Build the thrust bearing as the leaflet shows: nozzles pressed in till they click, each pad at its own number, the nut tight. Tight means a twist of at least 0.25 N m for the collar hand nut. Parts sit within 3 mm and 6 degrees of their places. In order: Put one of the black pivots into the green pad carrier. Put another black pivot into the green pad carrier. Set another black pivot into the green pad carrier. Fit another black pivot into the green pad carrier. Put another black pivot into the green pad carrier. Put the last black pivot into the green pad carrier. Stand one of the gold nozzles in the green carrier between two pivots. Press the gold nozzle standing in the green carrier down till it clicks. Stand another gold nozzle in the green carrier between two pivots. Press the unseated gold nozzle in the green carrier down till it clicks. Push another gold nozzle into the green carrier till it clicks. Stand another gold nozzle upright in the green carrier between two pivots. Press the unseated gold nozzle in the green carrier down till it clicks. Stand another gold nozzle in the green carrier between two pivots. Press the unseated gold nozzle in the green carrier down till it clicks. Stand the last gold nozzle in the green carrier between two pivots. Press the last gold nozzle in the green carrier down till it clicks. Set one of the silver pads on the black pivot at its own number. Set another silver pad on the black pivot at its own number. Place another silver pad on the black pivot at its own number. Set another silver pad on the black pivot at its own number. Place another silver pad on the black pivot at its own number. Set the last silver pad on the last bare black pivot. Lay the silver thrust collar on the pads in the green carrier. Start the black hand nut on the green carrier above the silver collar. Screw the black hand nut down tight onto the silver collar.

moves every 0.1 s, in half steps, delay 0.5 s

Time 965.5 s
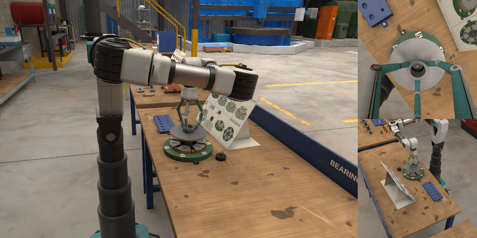C522 R513627535500600500574500433051t500469698i529517699m473516699e548551454

R496528501
R496516501
R496504501
hold
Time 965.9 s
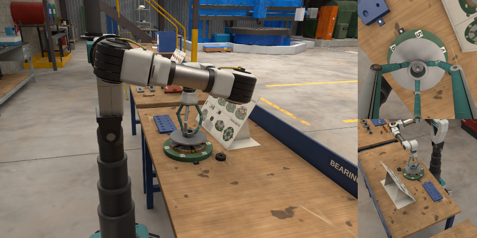C522 R513633535500600499574499433051t500470698i529517699m473517699e547554455

hold
R498488500
hold
hold
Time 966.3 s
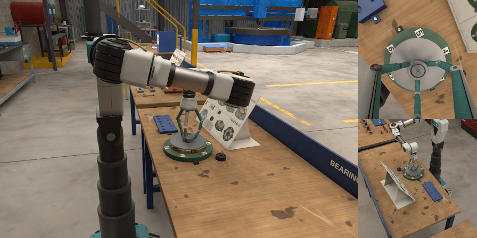C522 R513638535500600499574499433051t500470698i528517699m473517699e547557455

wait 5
Rt500531490i460476483m540476483
R496502501t500515496i480488494m520488494
R496504501t500499500i500500501m500500501
R496504501i501500500m499500500
R498500500
R500478500t500499500i500500499m500500499
R507450496500496500500t500498500i501500500m499501500
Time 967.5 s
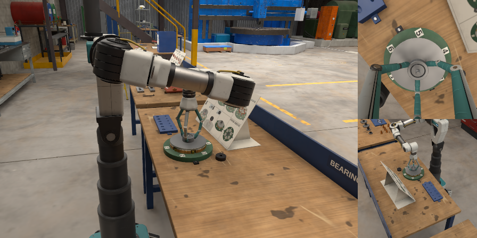C522 R513638535501600499574499433051t500469698i528517699m473516699e547557455

R533424483500484500500t500494501i504502500m495503500
R563416467500466500500t500494501i503502500
R596432450500446500500m497501500
R618458437500430502500t500499500
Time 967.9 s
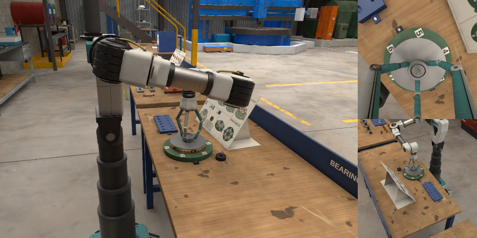C522 R512639535501600499574499433055t500468698i531518700m470518700e547557455

R627492431500420502500
R629522431500414502500
R614556438500416500500
R596582450500424500500
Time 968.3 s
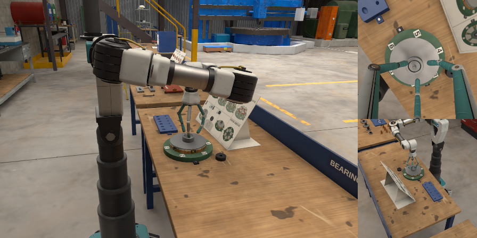C522 R517630533501600499578499438064t500462699i533520699m467520699e548552451

R568592464500440498500
R544584477500458498500
R524556487500476498500
hold
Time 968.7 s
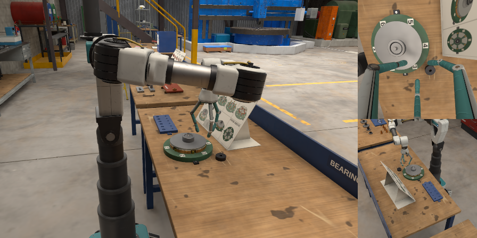C522 R535626523500600500596500473066t500461699i534520699m466520699e549547436

hold
hold
hold
hold
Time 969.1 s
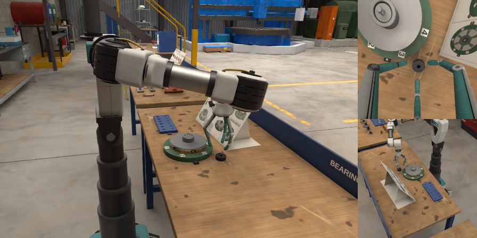C522 R549639516499600500600501508066t500461699i534520699m466520699e548551429

hold
R498498502
R499498504
hold
hold
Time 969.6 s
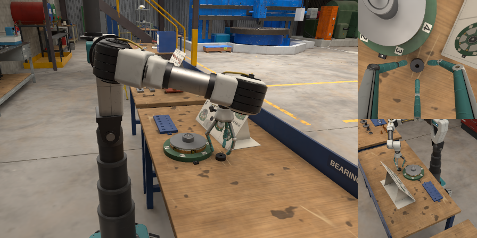C522 R550643515500600500599500513066t500461699i534520699m466520699e548553429

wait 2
R496514501
R496530501
R496544501
R498546500t500502500i498498500m502499500
R496534499t500504500i496497500m504497500
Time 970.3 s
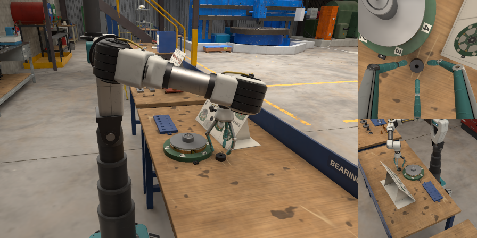C522 R550643516500600500599500513066t500461699i534520699m466520699e548553429

R496518501
Rt500504500i496498500m504497500
Rt500504500i496498500m505498500
Rt500504500i496498500m505498500
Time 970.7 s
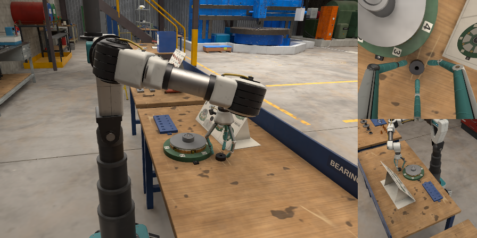C522 R550648516500600500599500513066t500461699i534520699m466520699e547555429

R498498500t500504500i496498500m505498500
Rt500504500i496498500m500500499
Rt500504500i496497500m499501500
Rt500499500i500499500m501499500
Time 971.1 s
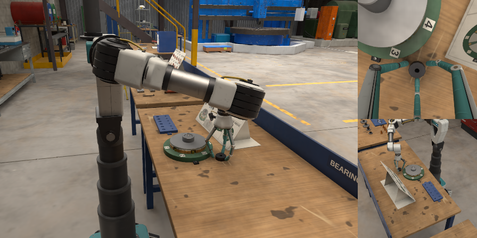C522 R550651516500600500599500513055t500466699i529517699m471517700e547557430

Rt500504499i494496498m509495498
Rt500510497i487492496m515491496
Rt500515497i482490495m518489495
R496494501500498500500t500514497
R493472504500494500500
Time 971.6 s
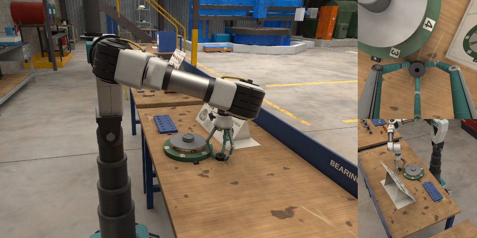C522 R550651516500600500599500513047t500469699i525514699m474515700e547557430

R489444506500486500500
R480406512502468500500i484489495
R469380517500448500500
R446374527500428500500
R423384540500416500500
R397416556500408500500
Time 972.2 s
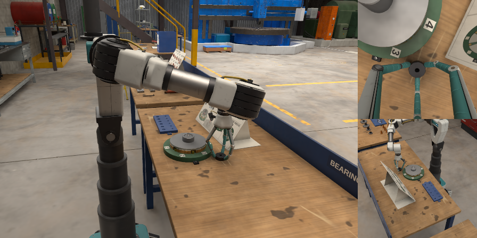C522 R550650516500600500599500515044t500471699i524514699m475515699e547557430

R379446566500404500500
R369476570498410500500
R371494567500420500500
R387506558500438500500
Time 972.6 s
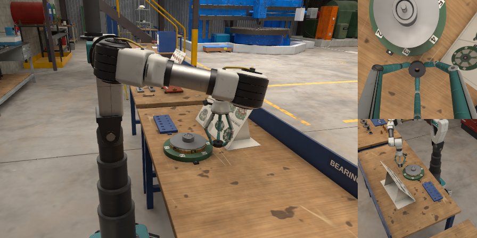C522 R545633518500600501591500541044t500471699i524514699m475515699e549549430

R409512545500456500500
R442510528500474500500
R468504515
hold
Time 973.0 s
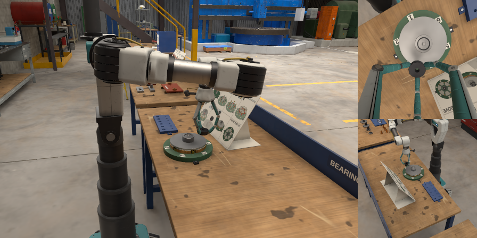C522 R527625528500600500560500580044t500471699i524514699m475515699e550544441

hold
hold
hold
R496504503
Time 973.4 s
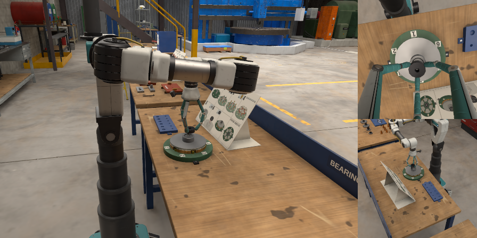C522 R514627535500600500539500592044t500471699i524514699m475515699e549545454

R496512501
R496520501
R496522501
hold
hold
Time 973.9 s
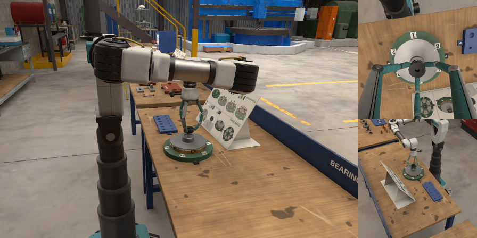C522 R513627535500600500538500592044t500471699i524514699m475515699e549546455

hold
hold
R498500502498548498500
R498500502498596500500
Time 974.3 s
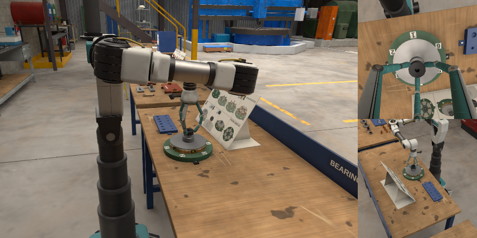C522 R513630535500600500538500592044t500471699i524514699m475515699e549547455

R498500502500636500500
R498500502500654500500
R496500501500660498500
R496500501500662498500
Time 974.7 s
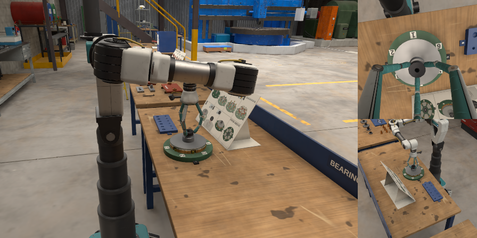C522 R513630535500600500539500592044t500471699i524514699m475515699e548548455

R496500503500662498500
R496500501500662500500t500512497m516488495
R496500501500662500500
R496498501500662500500
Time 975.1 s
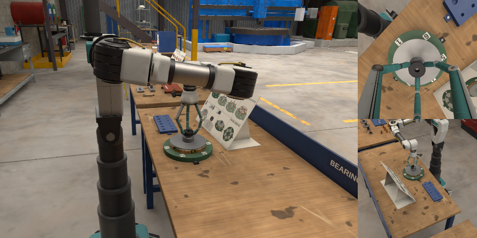C522 R513631535500600500588500547044t500471699i524513699m475515699e548550455

R496500501500662498500
R496498503500662498500
R496500503500662498500
R496500503502662500500
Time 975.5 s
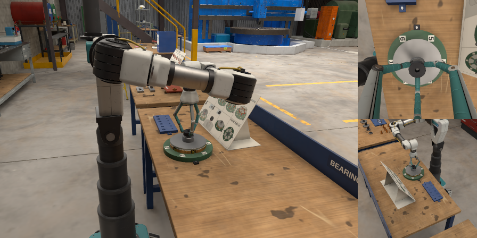C522 R513631535500600499593500463044t500471699i524514699m475515699e547554455

R496500503502662500500
R496498503502662500500
R496498503500662500500i482490494m515487495
R496498503500662500500
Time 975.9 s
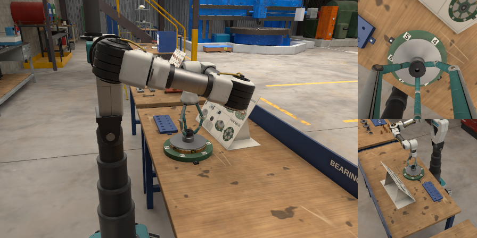C522 R513631535500600499531499405044t500471699i525514699m475515699e546559454

R496500503500662498500
R497498505500662498500e496514499
R497498505500662498500
R497498505500662500500e502498498
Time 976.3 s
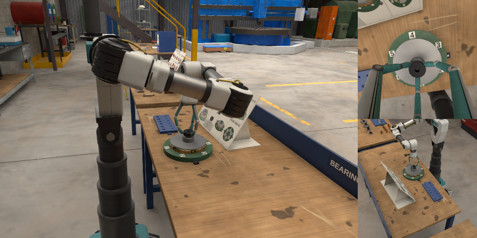C522 R513631535500600500448500415044t500471699i525514699m475515699e545564453

R497498505500662500500e500500498
R498500502500654500500t500510498i486493496m511491497
R498500502500614498500t500503499i495498499m504497499
R498500502500560498500t500499500i500501500m500501500
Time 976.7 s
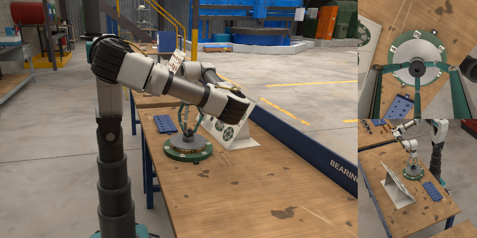C522 R513631535500600500401500485044t500471699i525513699m475515699e543570453

R498500502500480500500i501501500m499501500
R498500502500412500500t500499500i501501500m498501500
R498498500500366500500t500498500i502501500m498501500
R498498500500344500500t500497500i503501500m497501500
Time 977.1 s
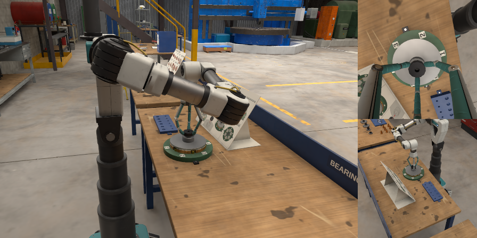C522 R513631535500600500423500564044t500470699i525513699m475514699e543570453

R498498500500336500500t500498500i502501500m498501500
R496498501500334500500t500499500i502501500m498501500
R498498500500334500500i501501500
R496498503500334500500i501501500m498501500
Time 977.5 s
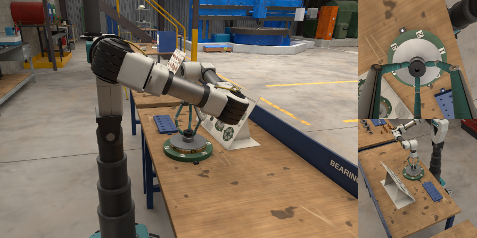C522 R513631535500600500418500557049t500468699i527515699m474516699e542570453

R498498500498334500500i501501500
R498498500498334500500
R498498500500332500500t500499500
R498498500500332500500
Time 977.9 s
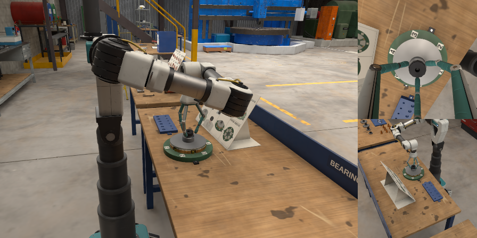C522 R513631535500600500404500473054t500466699i529516699m471517699e545564453

R496498503500332500500
R498498500500334500500
R496498503500334500500
R498498500498334500500
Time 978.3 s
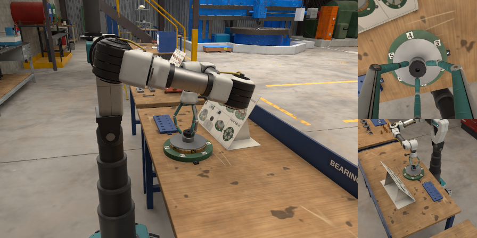C522 R513631535500600499460500408056t500466699i530517699m470518699e546558454

R498498500498334500500
R498498502498332500500
R496500501498332502500
R498498502500332502500
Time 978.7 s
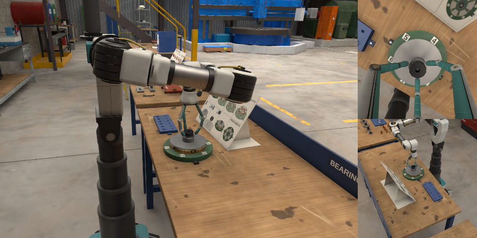C522 R513631536501600500547500412057t500465699i530517699m470518699e548553455

R498498500500334500500
R498498500500334500500t500501500i498499500m502499500
R496498501500334500500t500504500i496498500m504498500
R496498501498342500500t500504500i496498500
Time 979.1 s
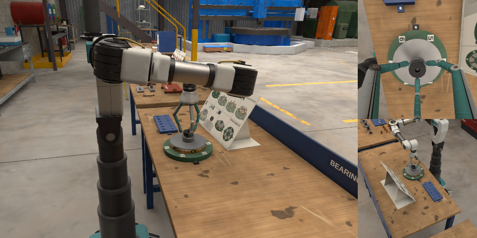C522 R513631535500600499598499482057t500465699i530517699m470518699e548549455

R498498502500382500500t500504501i496498500m504497500
Rt500503500i496498500m504497500
R498500502500470500500t500499500i496498500m499500500
Rt500499500i500501500m499501500
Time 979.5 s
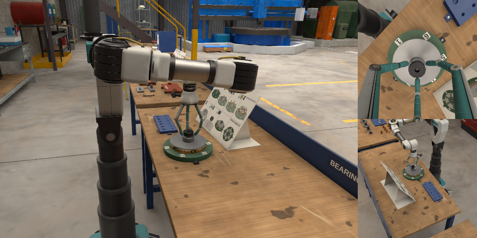C522 R513631535500600500576500565055t500466699i530516699m471517699e549545456

Rt500506499i494496498m507497498
R498498500t500512498i488492497m514492497
R498498500500508500500t500516496i482489495m519489495
R498498500500550500500
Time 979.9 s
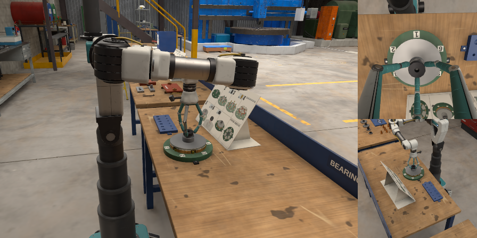C522 R513631536500600500525500597047t500469699i525514699m474515699e549543456

R498498500500598500500m517490495
R496498501500638500500m516489495
R496498501500656500500t500513497
R496498501500662500500
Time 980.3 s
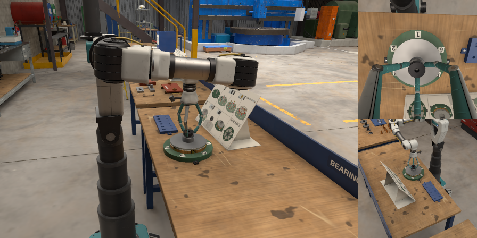C522 R513631536500600500523500597045t500470699i524514699m475515699e549543456

R496498501500666500500
R496498501500666500500
R496498503500668500500
R496498503500666500500
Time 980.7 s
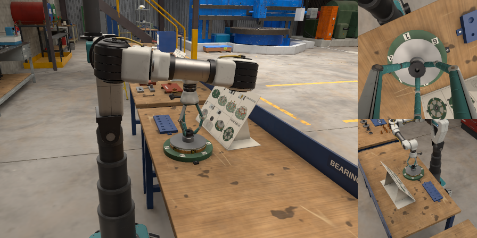C522 R513631535500600500567500575044t500471699i524514699m476515699e549545456

R495498503500666498500i482490494m516488495
R495498503500666500500e497520496
R495498503500668500500
R496498503500668500500i483491495
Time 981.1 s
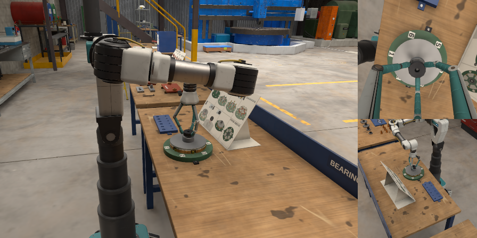C522 R513631535500600500600500496044t500471699i524514699m476515699e548548455

R496498503500668500500
R496498503500666498500
R496498503500666498500i482490494
R496498503500666498500
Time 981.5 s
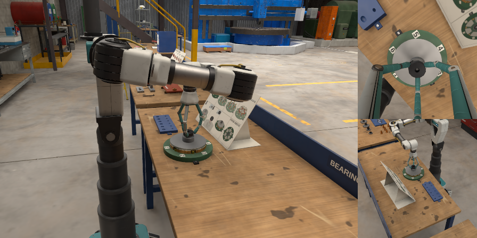C522 R513631535500600500560500420044t500471699i524515699m476515699e548552455

R497498505502666498500
R496498503502668500500
R497498505502668500500
R496498503500668500500
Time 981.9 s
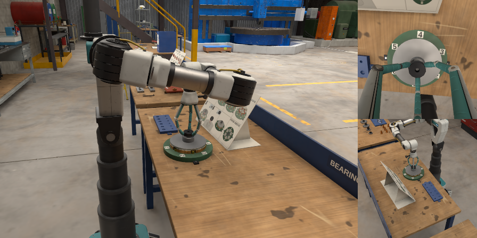C522 R513631535500600499474499403044t500471699i524515699m476515699e547556454

R497498505500666500500
R497498505500666498500i482492495m515487495
R496498503500658498500t500510498i485493496m511490497
R498498502500618498500t500503499i495498499m504497499
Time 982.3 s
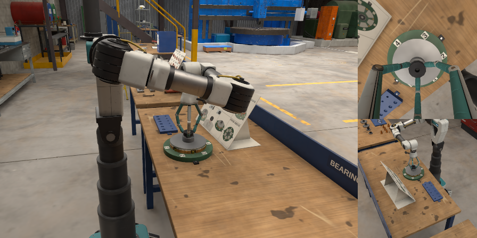C522 R513631535500600500409500459044t500471699i524514699m476515699e546561454

R498498502500562500500t500499500i501500500m500501500
R498498502500480500500t500499500i501501500m499501500
R498498502500412500500t500499500i501501500m498501500
R498498502500366500500t500498500i501501500m498501500
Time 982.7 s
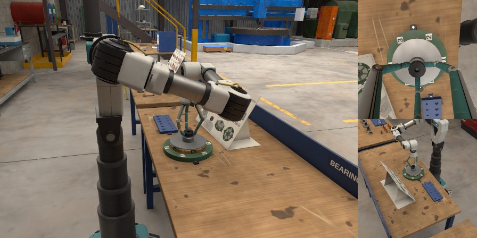C522 R513631535500600500411500546044t500471699i524514699m476515699e544567453

R498498502500344500500t500497500i503501500m497502500
R498498500500338500500
R498498500500334500500t500499500i502501500
R496498501500334500500m499500500
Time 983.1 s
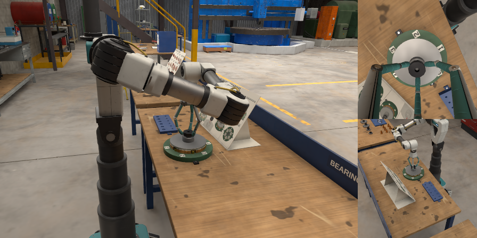C522 R513631535500600500427500569048t500469699i526515699m474516699e542571453

R496498501500334500500i501501500m499500500
R498498500500334500500
R498498500500334500500m499500500
R498498500500332500500i501500500
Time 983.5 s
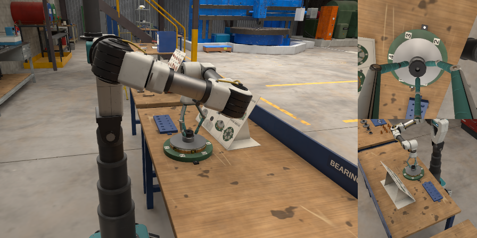C522 R513631536500600500400500495054t500466699i529516699m472518699e545565453

R496498501500332500500t500499500
R498498500500332500500
R498498500500334500500
R498498502500334500500
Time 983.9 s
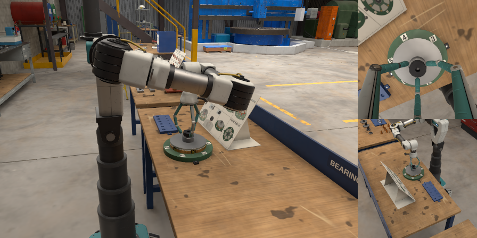C522 R513631536500600500441500419056t500466699i529517699m471518699e546559454

R496498501498334500500
R496498503500334500500
R498498500498332500500
R498498500500332500500
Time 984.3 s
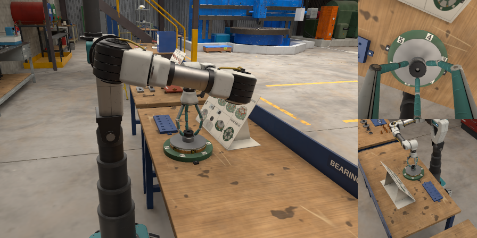C522 R513631535500600500527500404057t500465699i530517699m470518699e547554454

R498498500500332500500
R498500500500334500500
R498498502498334500500t500502500i498499500m502498500
R498498502498334500500t500504500i496498500m504497500
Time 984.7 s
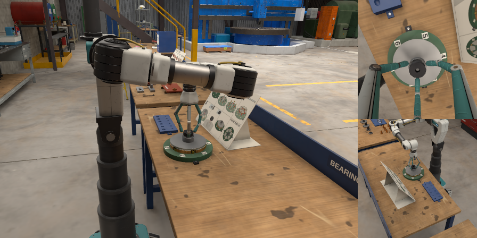C522 R513631535500600500592500461057t500465699i530517699m470518699e548550455

R498498502498342500500i496498500
R496498501500382500500t500504500i496498500m504498500
Rt500504500i496498500m504498500
R496498501500470500500t500499500i496498500m500501500
